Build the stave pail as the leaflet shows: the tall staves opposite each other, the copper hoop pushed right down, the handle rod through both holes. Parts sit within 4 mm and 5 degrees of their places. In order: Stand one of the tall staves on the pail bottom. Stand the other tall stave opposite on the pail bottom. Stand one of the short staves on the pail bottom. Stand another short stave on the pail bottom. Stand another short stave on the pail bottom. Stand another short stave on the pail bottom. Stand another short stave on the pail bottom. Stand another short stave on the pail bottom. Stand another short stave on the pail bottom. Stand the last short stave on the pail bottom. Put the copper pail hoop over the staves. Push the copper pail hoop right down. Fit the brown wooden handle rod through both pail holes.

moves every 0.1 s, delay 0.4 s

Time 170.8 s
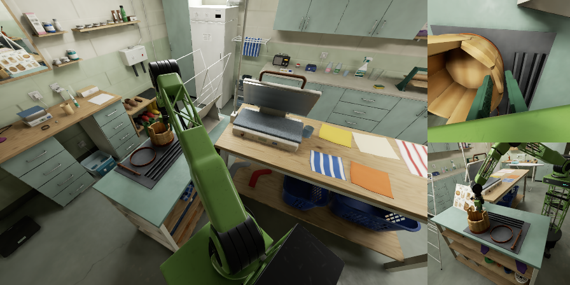C545 R410711496499600499599501483026e448569421

R468501452482532513500
R470505461485528513500
R474507466488525513500
R477509471491523513500
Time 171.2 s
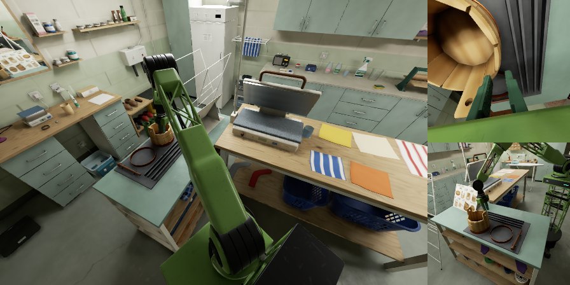C545 R396706474480595476579501439026e446564417

R480509475493520513500
R482510478494518512500
R483512480495518511500
R484512481496517510500
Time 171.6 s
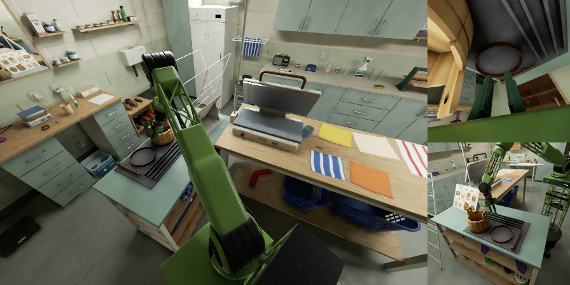C545 R384709458452584473550500413023e446562415

R485512482498516510500
R485513482498515510500
R485514482499515510500
R485515481500515510500
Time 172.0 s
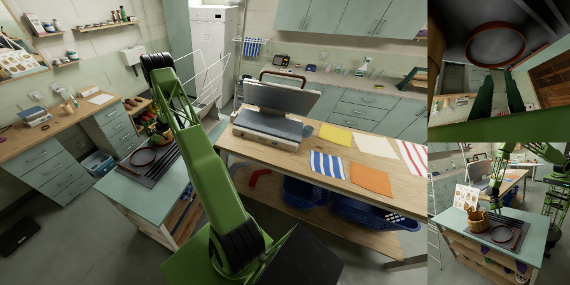C545 R376713449433572483524500403023e443564415

R480519473500514509500
R474525463500512508500
R475526462500508505500
R480521468
